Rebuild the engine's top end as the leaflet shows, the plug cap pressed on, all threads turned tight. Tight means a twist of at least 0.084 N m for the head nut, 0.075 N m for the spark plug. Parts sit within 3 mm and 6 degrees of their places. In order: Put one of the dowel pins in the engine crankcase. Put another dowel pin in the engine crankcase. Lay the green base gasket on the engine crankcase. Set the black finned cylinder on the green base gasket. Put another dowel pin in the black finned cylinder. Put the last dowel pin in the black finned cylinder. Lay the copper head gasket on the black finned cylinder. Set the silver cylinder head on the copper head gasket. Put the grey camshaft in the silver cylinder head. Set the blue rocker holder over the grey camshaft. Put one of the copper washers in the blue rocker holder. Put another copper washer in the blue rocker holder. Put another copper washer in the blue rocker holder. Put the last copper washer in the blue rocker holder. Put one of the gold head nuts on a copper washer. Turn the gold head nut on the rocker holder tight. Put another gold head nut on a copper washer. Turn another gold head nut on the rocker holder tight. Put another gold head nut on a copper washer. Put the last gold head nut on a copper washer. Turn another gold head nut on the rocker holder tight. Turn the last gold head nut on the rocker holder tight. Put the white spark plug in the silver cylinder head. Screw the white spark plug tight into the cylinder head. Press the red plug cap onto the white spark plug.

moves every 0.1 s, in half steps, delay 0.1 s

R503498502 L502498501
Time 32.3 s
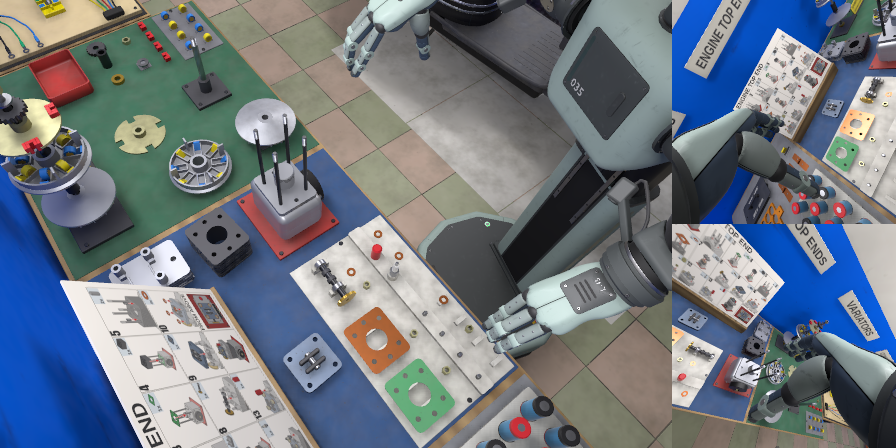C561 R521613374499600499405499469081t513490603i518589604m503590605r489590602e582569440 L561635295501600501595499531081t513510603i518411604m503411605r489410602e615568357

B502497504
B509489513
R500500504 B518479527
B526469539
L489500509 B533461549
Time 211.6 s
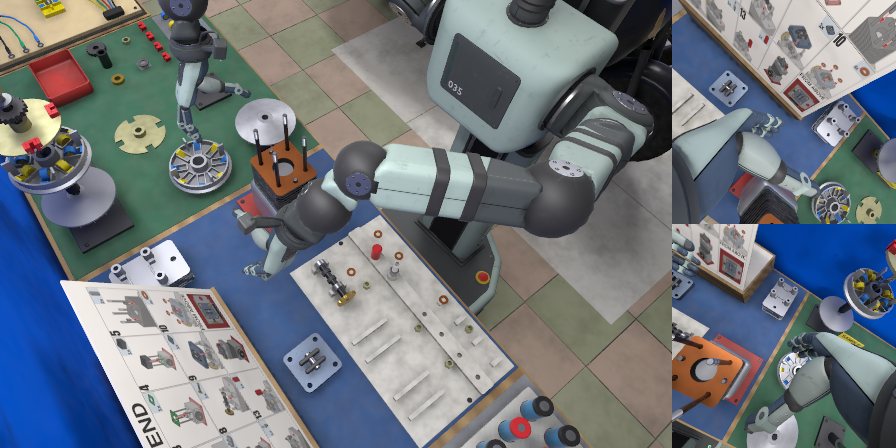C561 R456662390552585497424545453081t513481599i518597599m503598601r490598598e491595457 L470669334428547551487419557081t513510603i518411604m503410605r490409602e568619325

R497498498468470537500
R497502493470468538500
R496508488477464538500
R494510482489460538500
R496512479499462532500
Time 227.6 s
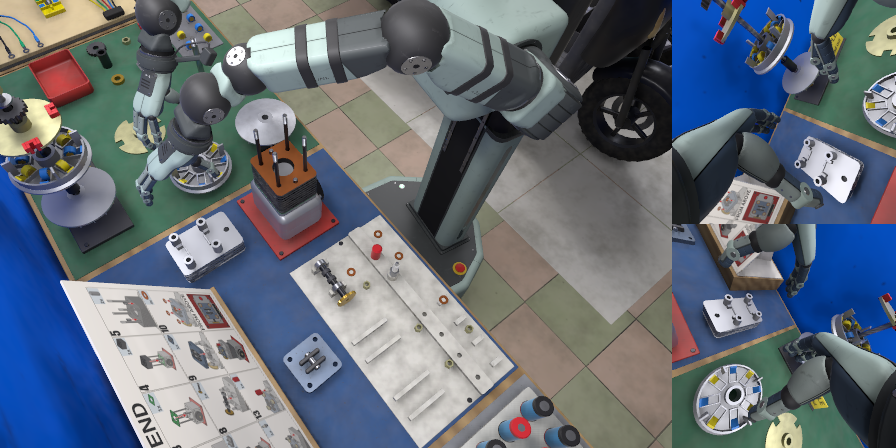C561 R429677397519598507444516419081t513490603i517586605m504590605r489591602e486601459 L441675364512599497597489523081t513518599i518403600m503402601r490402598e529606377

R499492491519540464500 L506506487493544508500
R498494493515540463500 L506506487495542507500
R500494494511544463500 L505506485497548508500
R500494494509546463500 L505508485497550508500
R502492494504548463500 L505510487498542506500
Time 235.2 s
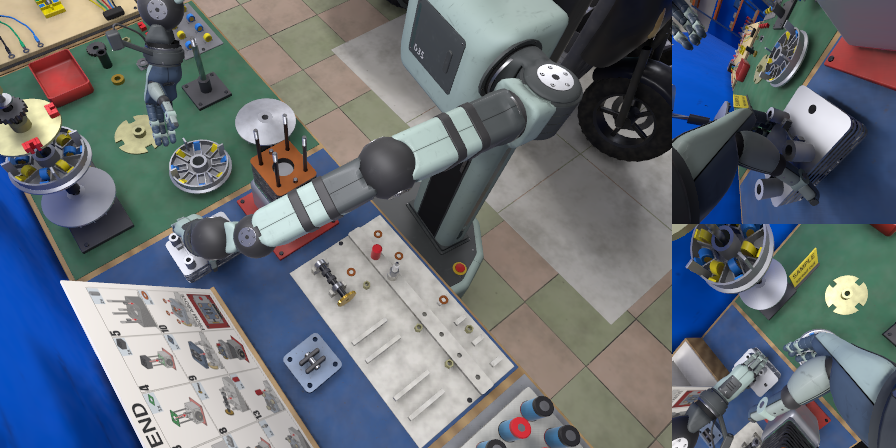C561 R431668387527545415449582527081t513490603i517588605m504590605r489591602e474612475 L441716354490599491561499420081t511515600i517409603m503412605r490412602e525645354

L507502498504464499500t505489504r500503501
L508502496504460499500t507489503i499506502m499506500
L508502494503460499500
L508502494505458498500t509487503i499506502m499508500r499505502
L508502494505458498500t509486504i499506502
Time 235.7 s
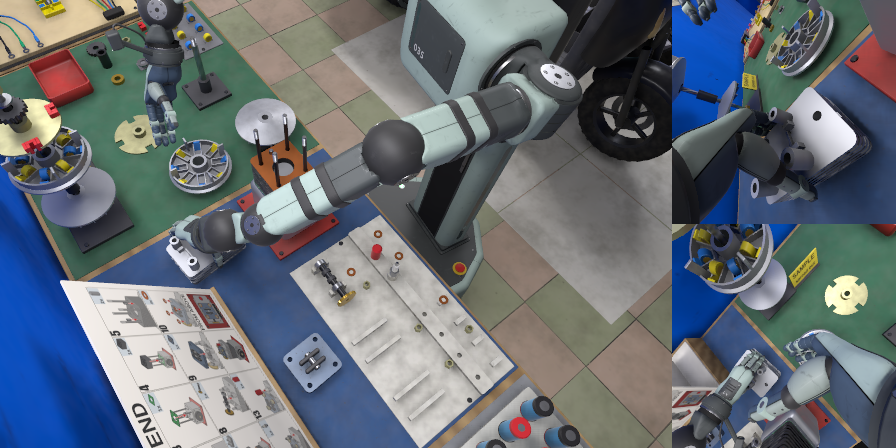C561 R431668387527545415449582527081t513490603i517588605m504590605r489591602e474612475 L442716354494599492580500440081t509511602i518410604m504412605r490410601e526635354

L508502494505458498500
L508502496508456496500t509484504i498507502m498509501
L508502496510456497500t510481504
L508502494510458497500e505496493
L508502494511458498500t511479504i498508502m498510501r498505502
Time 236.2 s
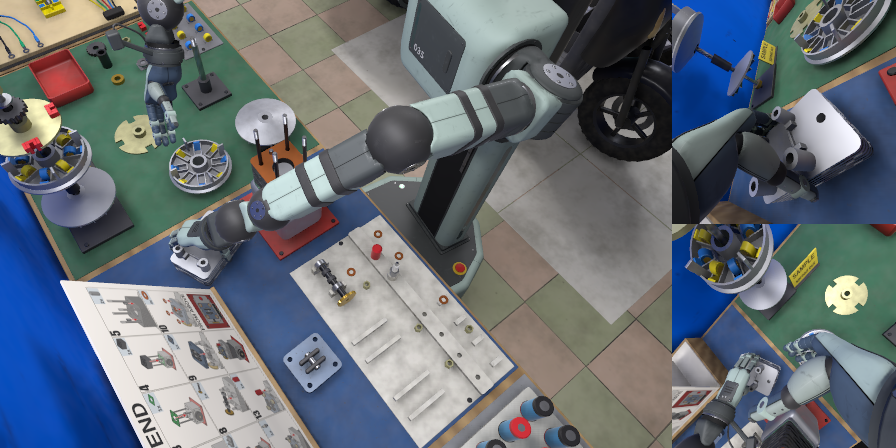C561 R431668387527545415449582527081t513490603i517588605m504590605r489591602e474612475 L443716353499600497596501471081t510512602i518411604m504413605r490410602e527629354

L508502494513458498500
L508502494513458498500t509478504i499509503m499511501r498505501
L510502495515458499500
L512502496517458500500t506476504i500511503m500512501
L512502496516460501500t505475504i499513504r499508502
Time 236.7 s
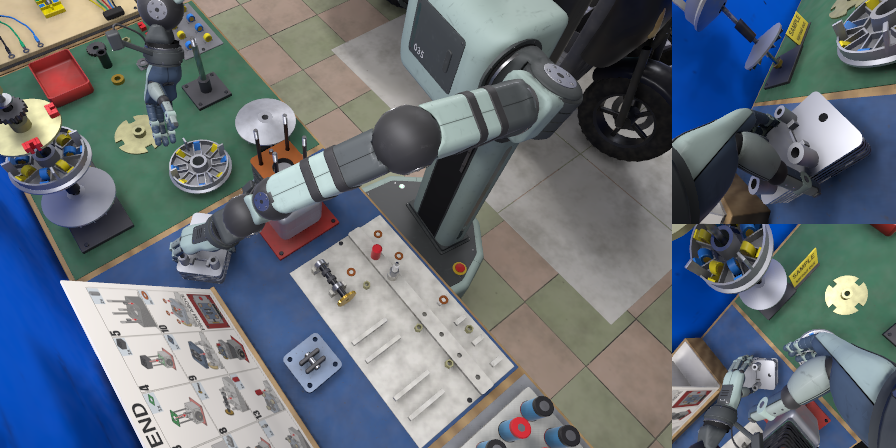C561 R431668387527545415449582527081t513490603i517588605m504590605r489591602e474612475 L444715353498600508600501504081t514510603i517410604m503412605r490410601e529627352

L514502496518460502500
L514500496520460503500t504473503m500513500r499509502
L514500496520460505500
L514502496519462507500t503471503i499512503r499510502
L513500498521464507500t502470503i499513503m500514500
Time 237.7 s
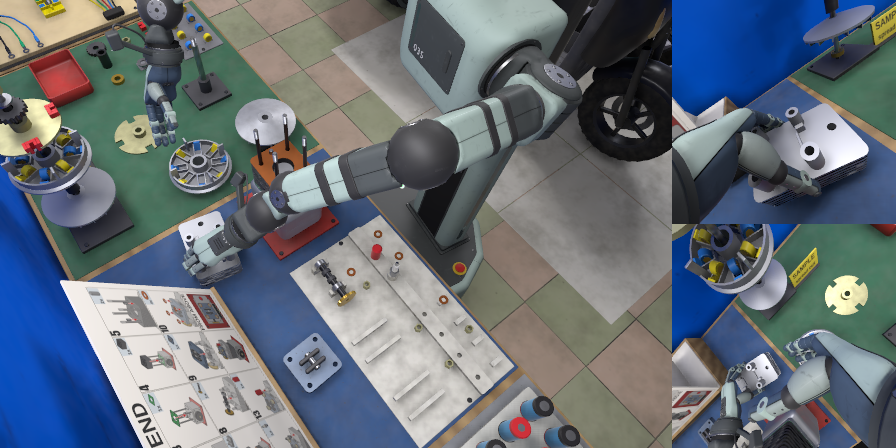C561 R431668387527545415449582527081t513490603i517588605m504590605r489591602e474612475 L446714353478593530582501558081t515510603i518413605m503413605r489411601e534626346

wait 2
Lt499466502m500515500r501511503
hold
Lt499478503i499508502m500510500r500507502
Lt500495501i500502500m500502500r500502500
Lt500501500i500499500m500499500r499500500
Lr500499500
Lt500501500i499499500m500499500
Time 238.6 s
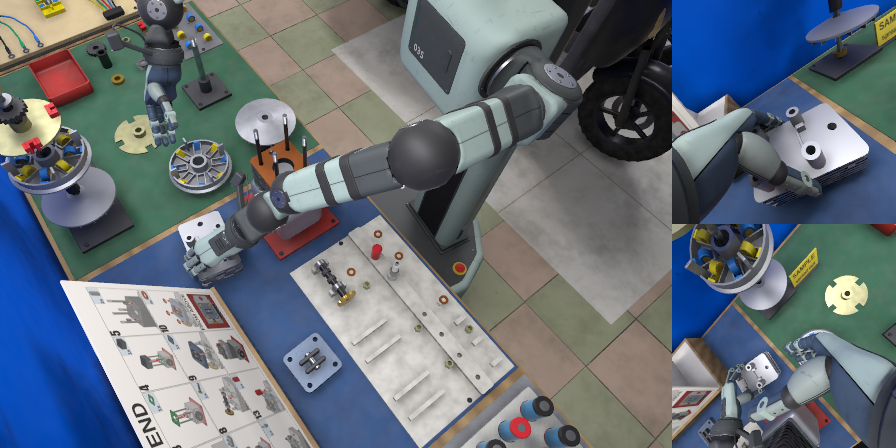C561 R431668387527545415449582527081t513490603i517588605m504590605r489591602e474612475 L447714352478593530581500559081t515511603i519412605m503412605r489410601e534626346

Lr500499500
L504500501t500502499i499497498m500497499r499497499
Lt499507496i499493495m500493497r499494498
Lt498508496i499489493m500489495r500493496
Lt498505497m500493496
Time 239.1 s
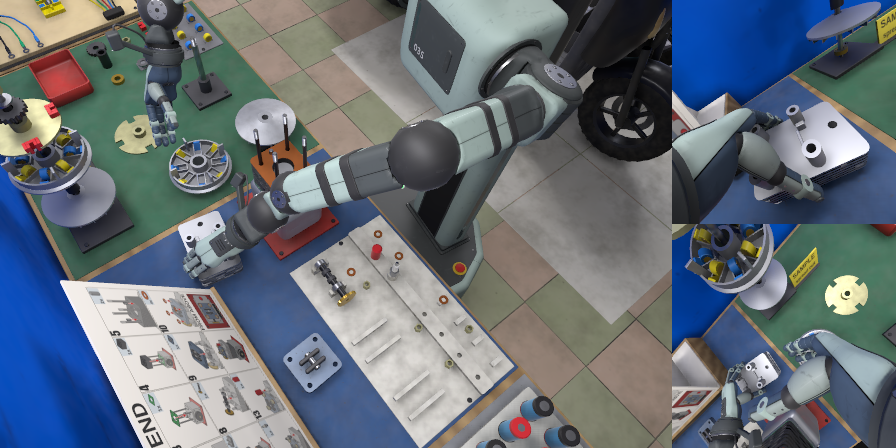C561 R431668387527545415449582527081t513490603i517588605m504590605r489591602e474612475 L447715352479593530581499559081t515516601i518407602m503406603r489404599e534626346

Lt498501499i500497498m500498499r501499499
Li500502501
L502494501
L502480501
L502466501
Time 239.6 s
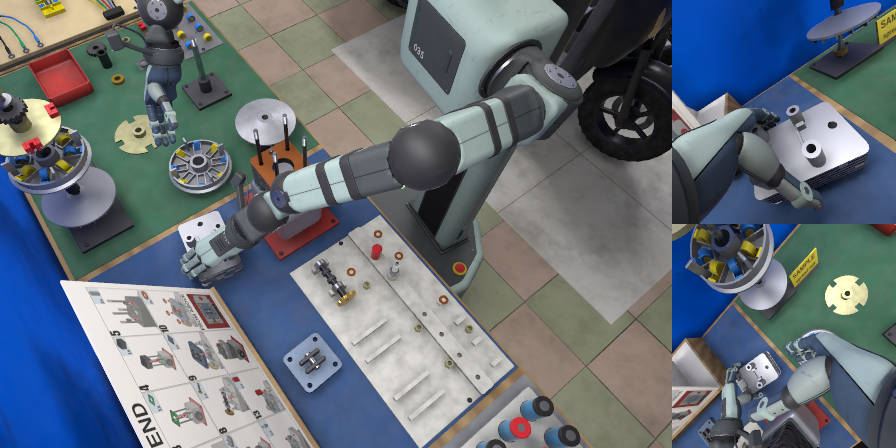C561 R431668387527545415449582527081t513490603i517588605m504590605r489591602e474612475 L447714352479593531580499559081t513519599i517402599m503402601r490402597e534626346

L502456501
L502454501
L502458501
L503468499
L503482499
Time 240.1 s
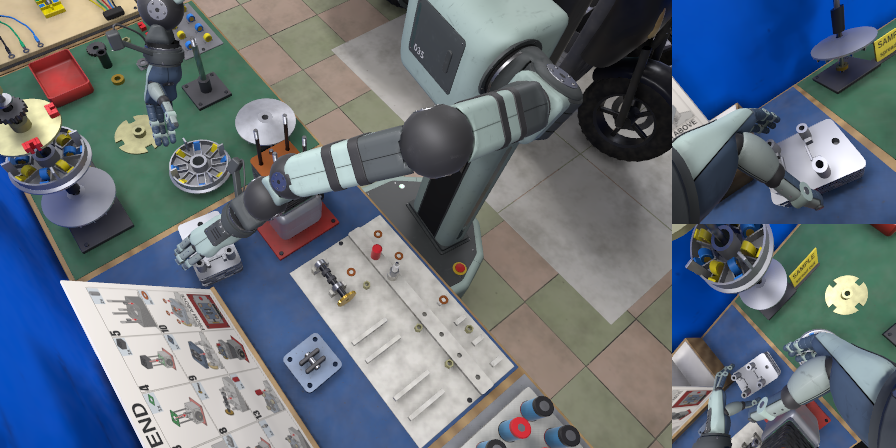C561 R431668387527545415449582527081t513490603i517588605m504590605r489591602e474612475 L447704352478593531580499559081t513519599i517403599m503402601r490402597e536619346

hold
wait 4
L500500500
hold
hold
hold
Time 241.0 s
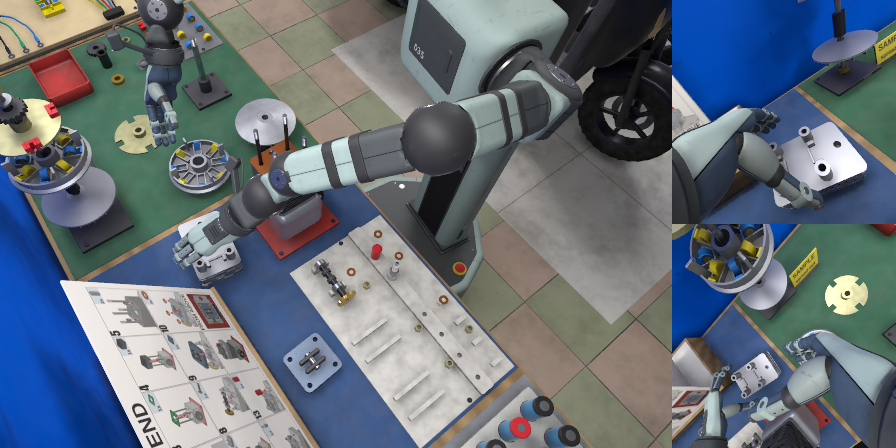C561 R431668387527545415449582527081t513490603i517588605m504590605r489591602e474612475 L447702352478593531580499559081t513519599i517403599m503402601r490402597e537618346

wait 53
R510514489500504500500 L504484499503496497500t500497501i500502502m500504502r500504502
R517530476500506500500 L505472498506492494500t500496502i500504503m500506503r500505503
R523548464500510500500 L504472495510488491500i500505503r500505503
R526558454500512500500 L504480495513486486500t500497502i500507504m500505503r500505503
R528566450500514500500 L505484493516484484500
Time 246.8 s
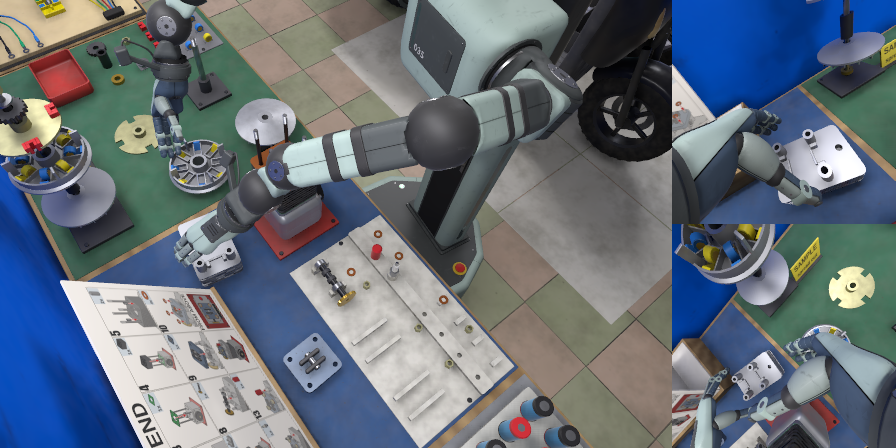C561 R433674382523545414450582529081t513490603i517588605m504590605r489591602e473614472 L447698352481592533577493563081t512516600i517406602m503407603r490406600e537616347

R527562452500514500500 L505488493515484486500t500497502
R524550460500510500500 L505488493515484488500t500496501i500502501m500502500
R518536472500508500500 L506488496517484489500t500489503i500505502m500504501
R511518487 L506488496518482489500t500497501i501500500m500500499
L506490494519480488500m500499500
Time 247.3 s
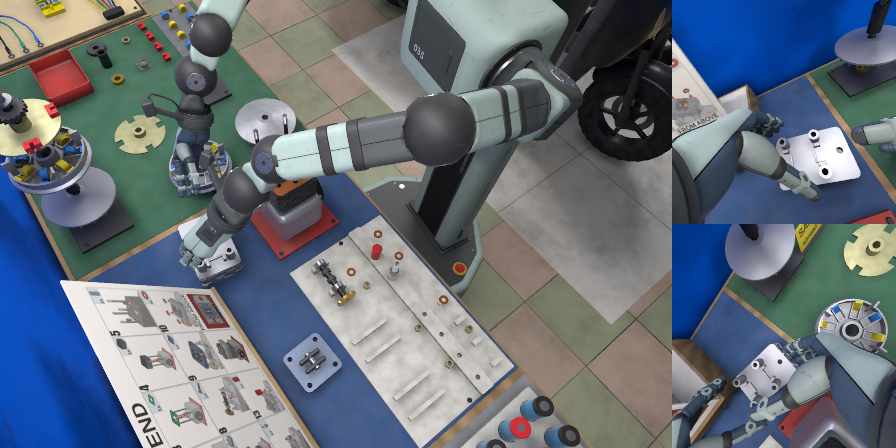C561 R439689370515545412454582535081t513490603i517588605m504590605r489591602e472622462 L448695350487588545565474572081t512511603i517412605m503411605r490409602e536616348

L507490492521478488500i500497499
L507490492523478489500
L509492493520480490500
L509494493517482493500
L508494494517482495500
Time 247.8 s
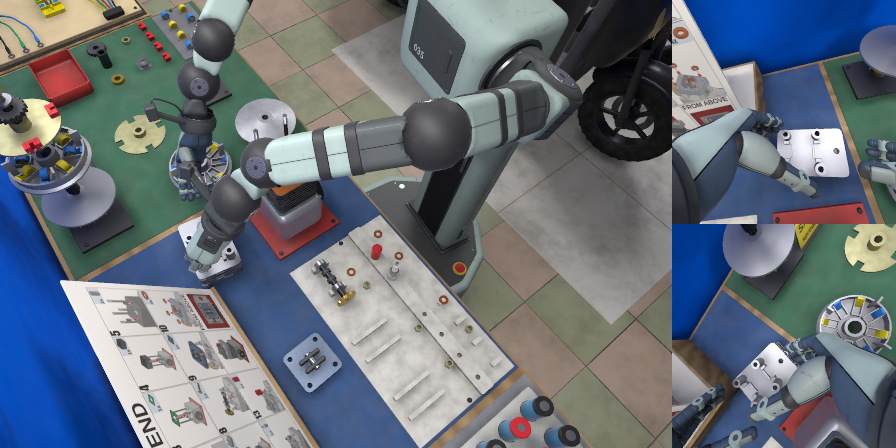C561 R439690370514545412454582535081t513490603i517588605m504590605r489591602e472622461 L449692348486580558546453575081t512510603i518410604m503410605r490410602e535618348

L506496494517482495500
L506498494516482497500
L508500494516482497500
L510500495518480498500
L511498493520476498500
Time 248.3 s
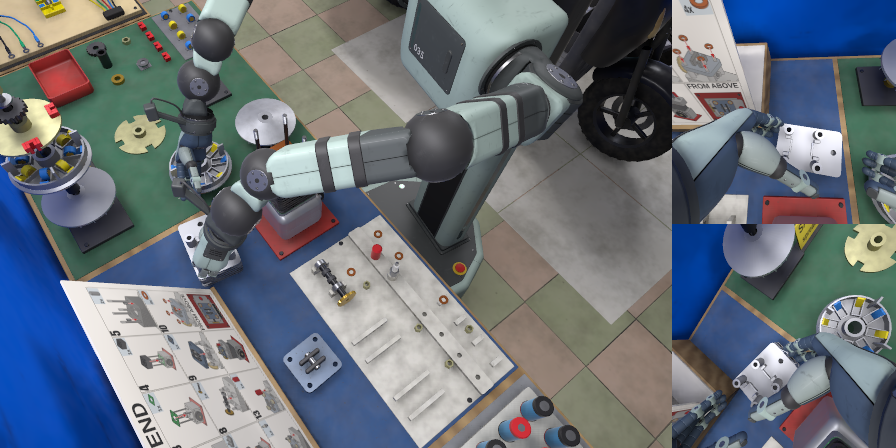C561 R439690370514545412454582535081t513490603i517588605m504590605r489591602e472622461 L450692346478571567531440574081t512510603i518410604m503410605r490410602e537620345

L511500491521468501500
L515500488523462502500
L517500487524456504500
L517500489523452506500
L516500491520456505500
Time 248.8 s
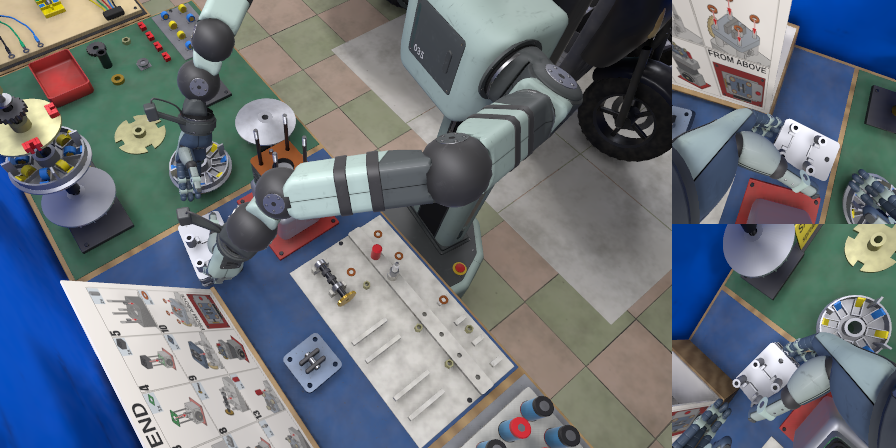C561 R439690370514545412454582535081t513490603i517588605m504590605r489591602e472622461 L452691343455556570509426566081t512510603i518410604m503410605r490410602e543623337

L513500494516466503500
L507500498508482503500
hold
L501498503500500500500
hold
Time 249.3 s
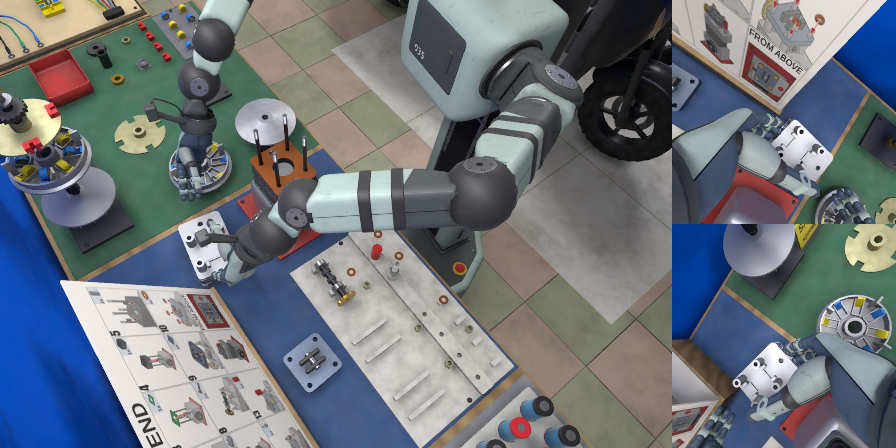C561 R439690369514545412454582535081t513490603i517588605m504590605r489591602e472622461 L454691341437547562496419558081t512510603i518410604m503410605r490410602e549626331

hold
hold
R501498504
hold
hold
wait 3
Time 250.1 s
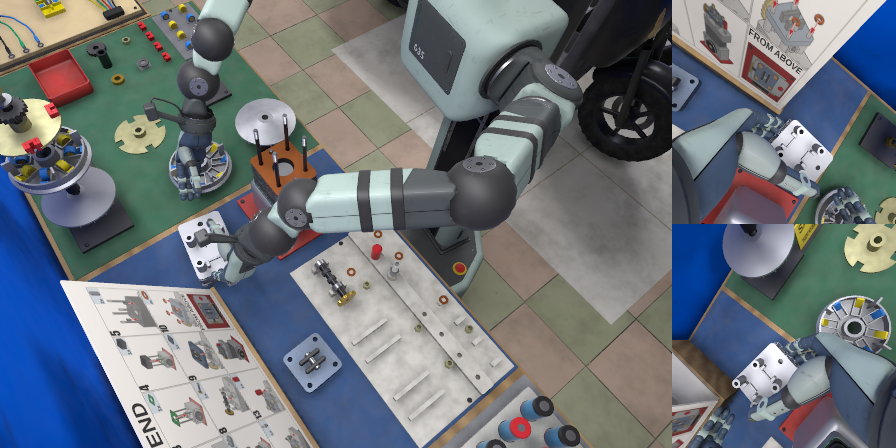C561 R439690370514545412454582535081t513490603i517588605m504590605r489591602e472622462 L454691341437547562496418558081t512510603i518410604m503410605r490410602e549626331

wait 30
R502520501 L501520504
R501542496 L501542504
R500556494502500501500 L501556504
R501556492502500501500 L500558506
R505546491 L499546510
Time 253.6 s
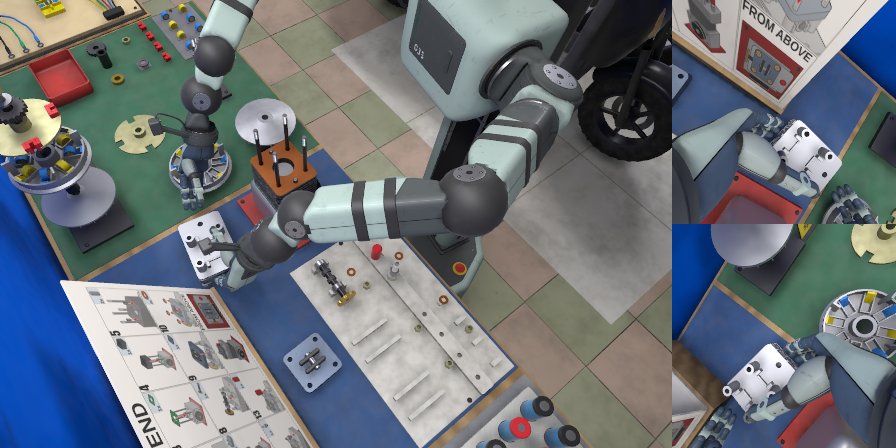C561 R439699368514546412454581536081t513490603i517588605m504590605r489591602e472627459 L454701342437547562496418558081t512510603i518410604m503410605r490410602e548630331

R508530490 L497530514499500502500
R510514489500500500500 L496512518
R511502487 L495504520
R511498487 L492498518
R511498487 L492498516
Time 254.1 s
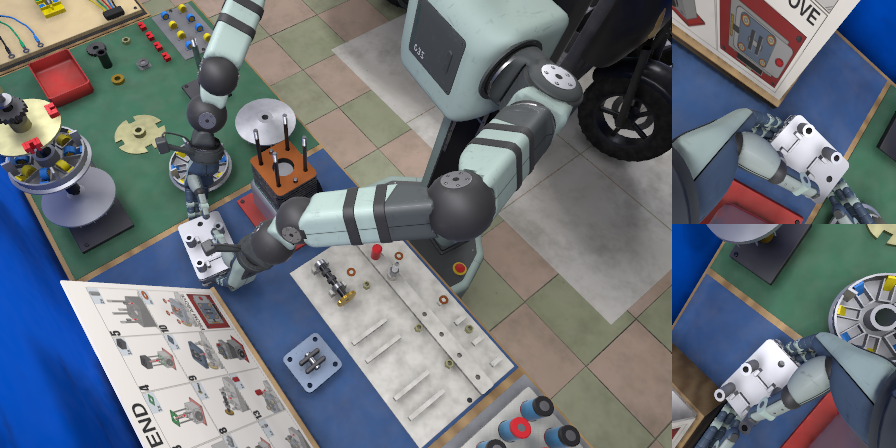C561 R440705365514547413454581536081t513490603i517588604m504591605r489591602e472632455 L452707345437547562496419558081t512510603i518410604m503410605r490409602e546634332

R513498481 L493498521
R514500479m499496501r501498500 L490498524
R514500479 Li500502501m499505502r499503501
Rm499493502r501495501 L491500520m499507502r499505501
Ri500497501m499492502 Li500504501m499509502r499506502
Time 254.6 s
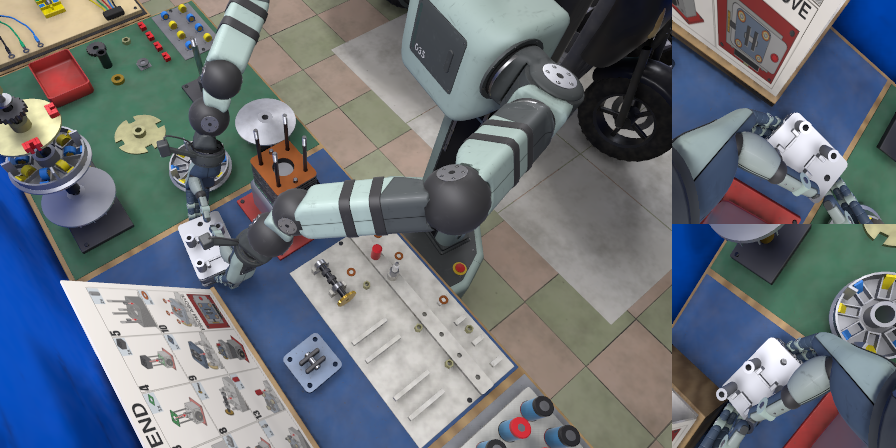C561 R441705364512549414454580539081t513489603i518591603m504595604r490594601e474632452 L452706346437549560494420560081t512510603i518408603m504405604r490406601e544633333

Rm499491502r500494502 Li500505502m499510502r499506502
R512498483i500496501m499490502r500493502 L493496519i500505502m499510503r499507502
R514484484m499489503 L493484519i500505502m499511503r499507502
R514470484r501493502 L493470521i500506502m499512503
R513458486i501496501m499488503 L493458521m500513503r500508503
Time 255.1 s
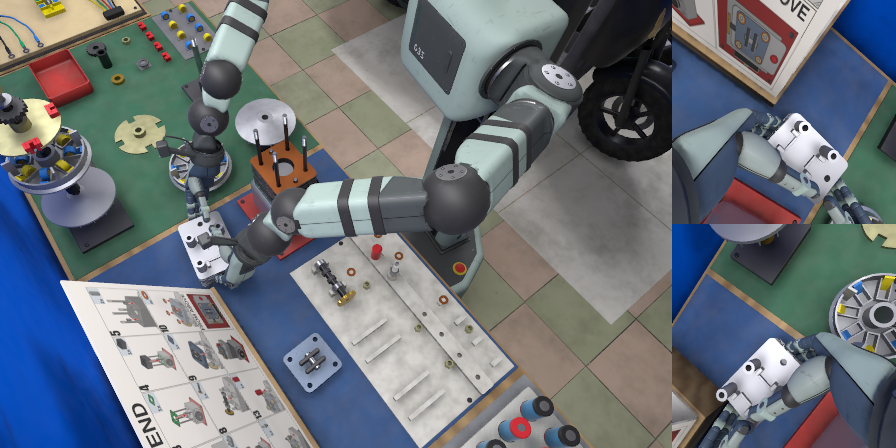C561 R440704364512550414454580539081t513489603i517590604m503594604r489592601e474631452 L451706346437550560494420560081t512510603i518408603m503405604r489407601e544633333

R515456488m500487503r500492503 L494454523i500507503m500514503r500509503
R517468487m500486503 L496464524m500515503
Ri500496501r500491503 Li500508503m500516503r500510503
R516490484m499485502 Lm501517502
Rm499484502
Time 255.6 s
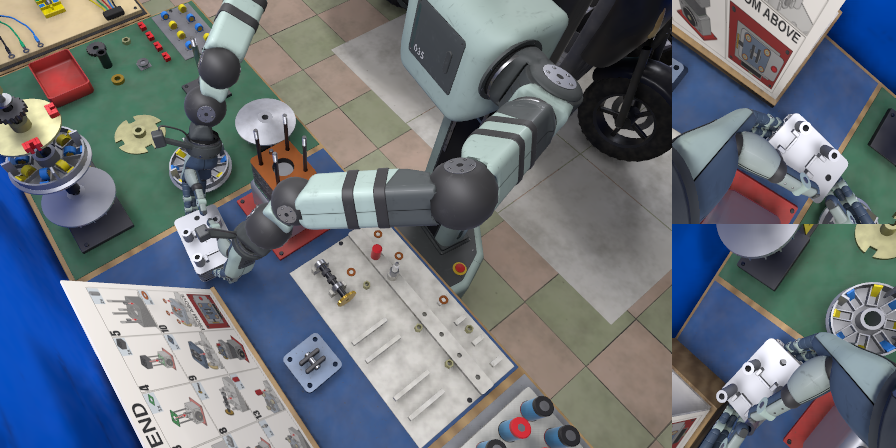C561 R440699364512550414454580539081t513490603i518589604m503593605r490592602e474627453 L452700346437550560494420560081t512510603i518410604m503407605r489409602e545629333

Rr500491503 Li500507502m501517502r501509502
R517490482m500484502 Lm500517502
R517486482m500484502r500491502 L491484525m500518502
R520468486492494497500m500483502 L495466528506502506500r500509502e497502501
R523444489491492497500 L500444532506500506500m500518502
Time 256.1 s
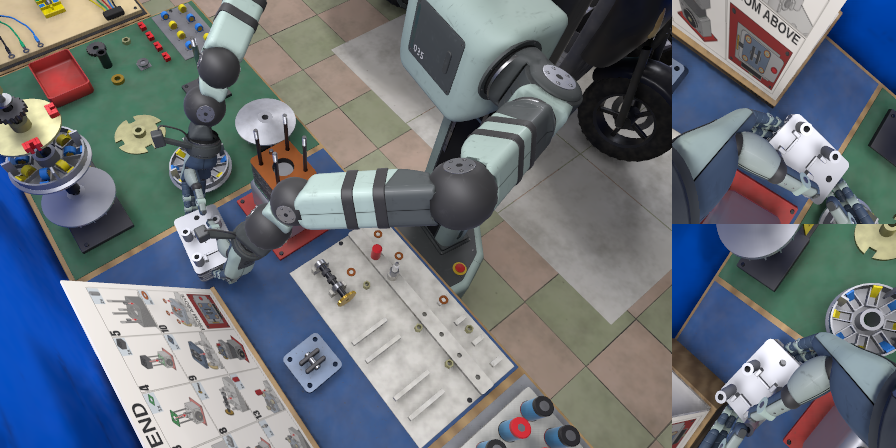C561 R440698364512550414454579540081t513490603i518588604m503592605r490591602e474627453 L452699346437550559493420560081t512510603i518411604m503408605r490410602e545629333

R526422492491492497500i500498500m500483502r500491502 L504424537506498506500i500506502
R529412495491490497500m500482502 L505410540506498506500m500519502
R529410495491490497500 L505406540506498506500
R527410495491490497500i500499500 L505406540506498506500
R528410493491488497500i500499499 L503408539506498506500m501520502
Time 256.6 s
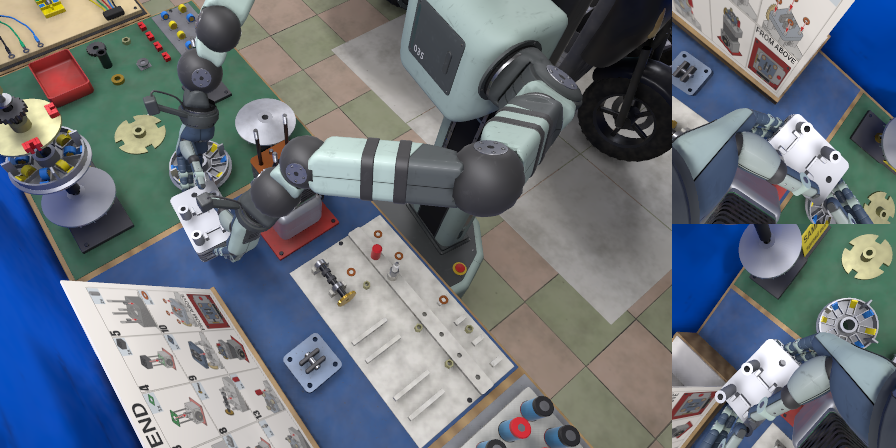C561 R443679367516549415452580537081t513490603i518588605m504592605r490590602e476617458 L455681349434550556490421560081t512510603i518411604m503408605r489410602e550620333

R528408493491488497500i500500499m499481501 L503408539506498506500i499505502
R528408493491488497500i500501499m499481502 L505406540504498506500
R529408495491490497500i500501499m499480502 L505406540506498506500m500521502r500508502
R529410495491490497500i500502499 L505406540506498506500i499504501
R530410493491488497500 L503410539506498506500
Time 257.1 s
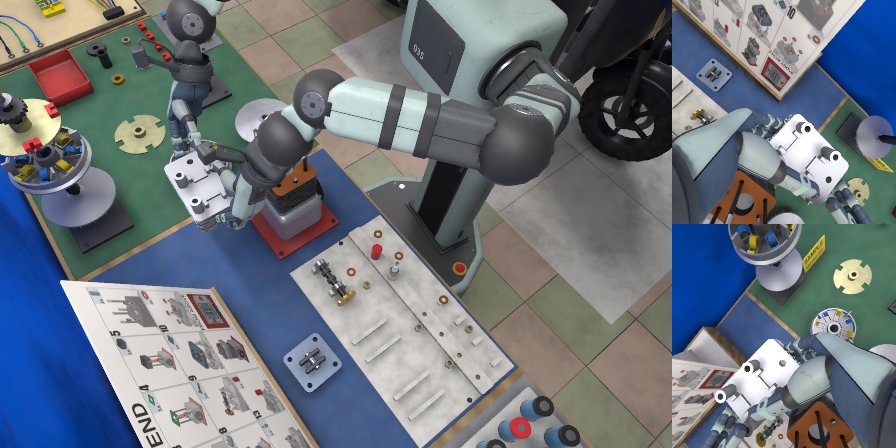C561 R445658370521549415450580534081t513490603i518589604m503592605r489590602e481606463 L459659353431551551487421560081t512510603i518412605m503409605r490410602e555608337

R528420493491488497500i501502498m500479501 L502420537506500508500m500521501
R527436490i501502498 L499434534506500508500m500522501
R524462487i501503498m500478501 L496458530i500502501r500507502
R520480484492494497500
Ri500503498m500477502
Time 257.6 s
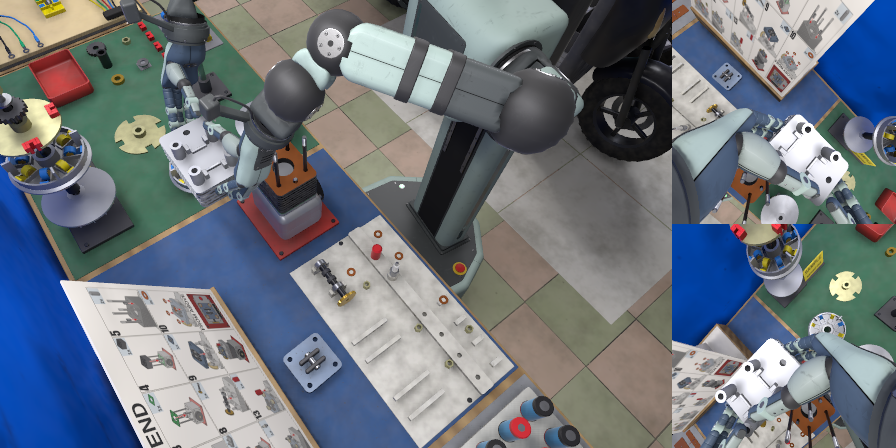C561 R447644372524548416448580531081t513489603i518590604m503592604r489591602e486599464 L462645356428551548484421560081t512510603i518412605m503409605r490411602e557600342

Ri500503498m500476502r500490502 Li499502501m500522502
Ri500503498 Lm500523502
R522492484i500503498m500475501 Li499502501r500506502
R524488485i500503498 L493486525
R532472488i500503498m500474501r500490503 L501470528506506508500m500524501
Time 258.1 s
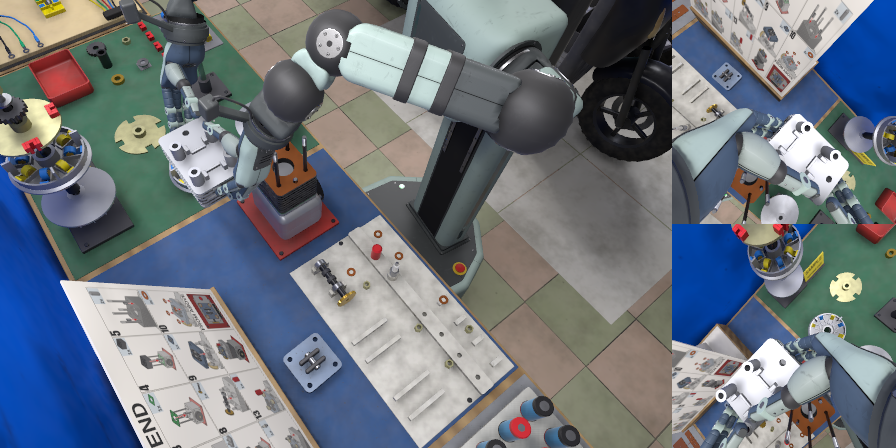C561 R447644372524549416448580531081t513489603i518590604m503592604r489591602e486599464 L461645356428551548484421560081t512510603i518411604m503408605r490410602e557600342

R541456493492496499500 L510454531505506510500m501525501
R551448499491496501500i501503498m500473501 L520448539504506512500m501526501
R561452506i501504498r500489503 L530454547i500503501r500508501e523496489
R570468518490496499500 L540468556
R576484524i500503498m500472501e491498552 L545484564m500527501
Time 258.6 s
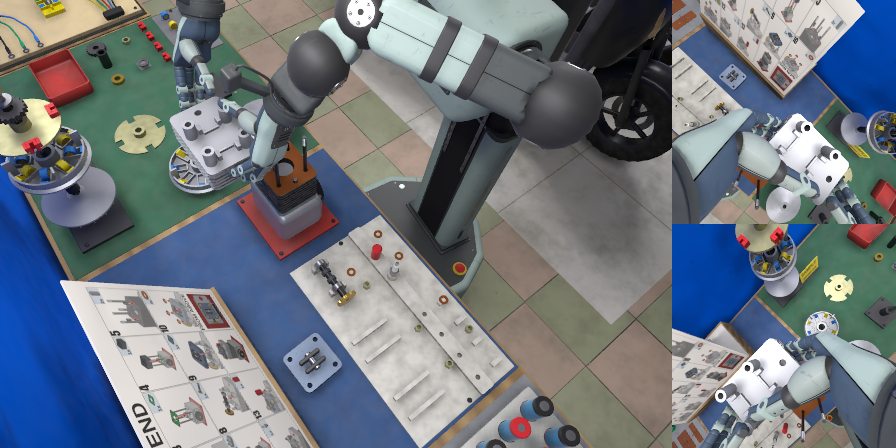C561 R455635376523549416446578531081t513489603i518591604m503592605r490591602e489593469 L469636359428549548487422561081t512510603i518411604m504408605r490410602e563597342

R579492529i499500500 L548490569507506509500
R579494529i499499500m500471501 L550492570
R574498524 L545496564m500528500
R566502517i500499500m500470501 L535502557r500507502
R556504509 L525504549m500529500
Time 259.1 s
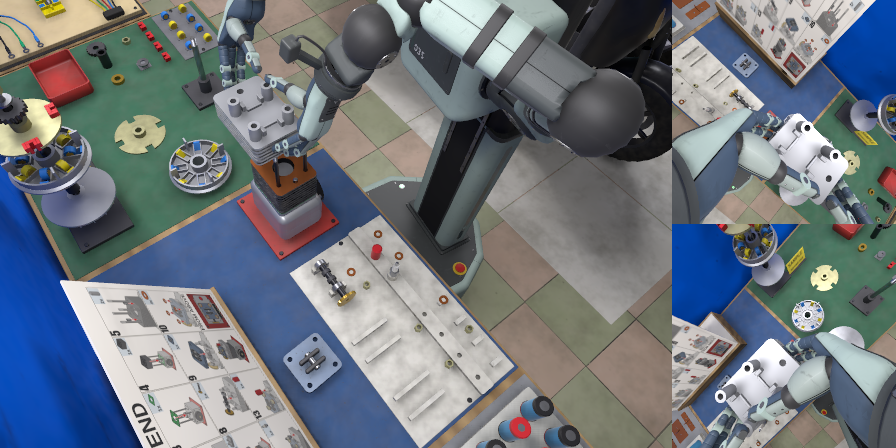C561 R470636388522549416446578531081t513489603i518589604m503592605r489590602e489591484 L484637371428549548488422561081t512510603i518411604m504408605r490410602e573596338

R546506501 L515504541
R534502493m500470500 L503500533m500530500
L495496528r499508503
Rm500469500 L491492525i499504501m500531500
Rr500490502
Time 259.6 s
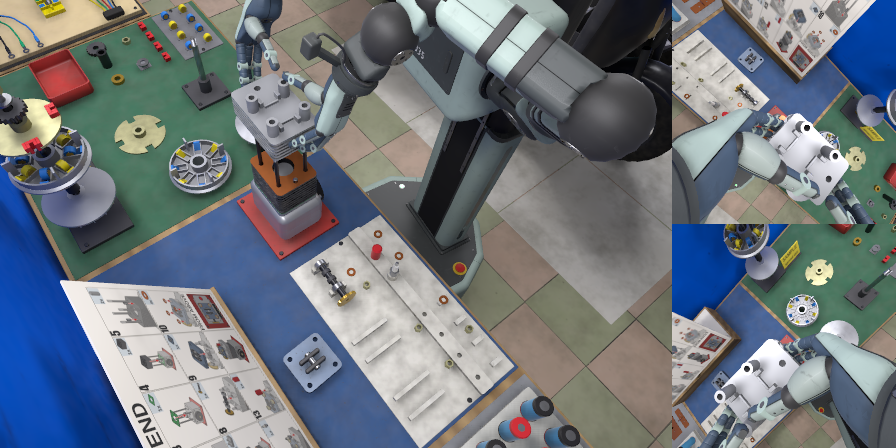C561 R474638391522549416446578531081t513490603i518588604m503591605r489590602e489592489 L488639374428550548487422561081t512510603i518410604m504408604r490409602e575597337

Lm500532500
Ri500502499
Lr500508502
Rm500468500 Lm500533500
hold
Li500504501
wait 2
Li500505501
Rr500491502 Li500506502
Ri500503498 Li500508502
Li500510503
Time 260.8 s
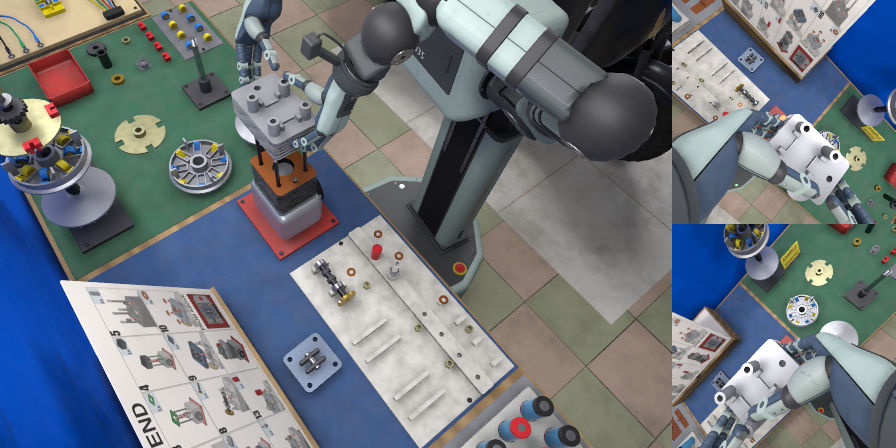C561 R474638391522549416446578532081t513490603i518588604m503591605r489590602e489592489 L489639374428550548487422561081t512510603i517411604m503408605r489410602e575597337

hold
R521490482m500468499 Li500510502m500533499r501507501
Li500511502
R520492479491494495500i500503498 L488494523
R519500477494496494500 L486502521511506506500i500511502m500531499r500505501
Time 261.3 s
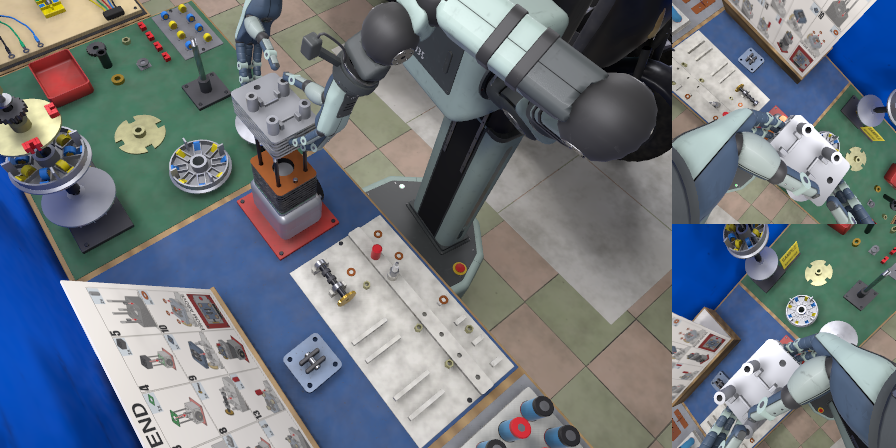C561 R474638391522550416446578532081t513490603i518589604m503591605r489590602e489592489 L489639374428550548487422561081t512510603i518414605m503411605r490412602e575597337

R519506477494496494500i501504498 L485508520513506506500r500504501
R519506477 L485508520r500503501
R520502479m500467499r500491502 L488502523i499510502r500502501
R521498482i500504498 L489496526m500530500
R521494482i500504498 Lr500502501
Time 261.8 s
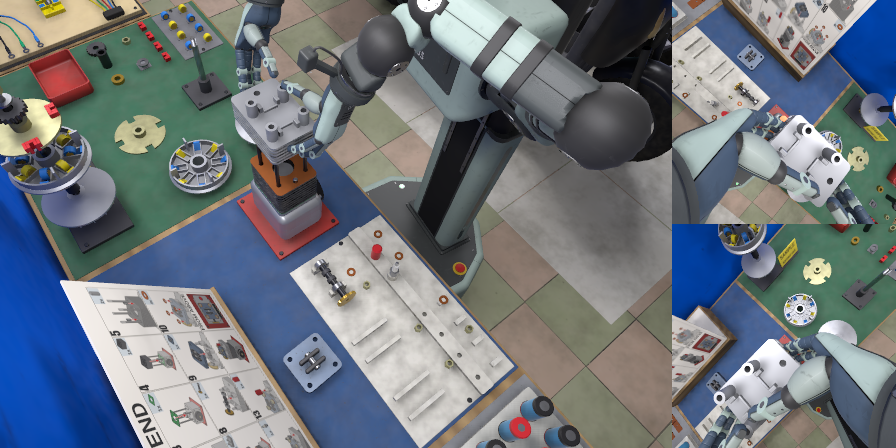C561 R474641391522551417447578534081t513489603i518590604m503591605r489590602e489592487 L488642373428550549486421560081t512510603i518415605m504411605r490412603e575598336

Ri500501499
Ri500499500 Lm499530500r500502501
Rr501491502
Lr500502500
Lr500502500
Ri499501500m500467499r500492502 Li499511502r500501500
